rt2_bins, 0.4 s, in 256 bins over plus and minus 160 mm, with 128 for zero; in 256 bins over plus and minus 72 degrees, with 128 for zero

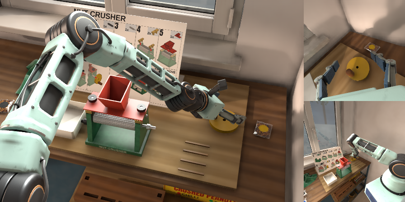R 764 -115 88, 73 -29 -62, -41 -91 -6, 115. Base. Camera -100 -344 948, 61 37 -70, 52 -85 0

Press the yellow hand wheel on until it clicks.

0 126 131 116 123 131 142 42 128 128 128
